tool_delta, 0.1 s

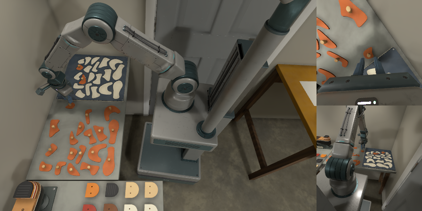R -410 828 550, 0 100 -1, -82 0 58, 28. Base. Camera 1687, 7 84 54, 100 -8 0

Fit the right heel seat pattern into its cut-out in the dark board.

R500500506500499493500 B500500500
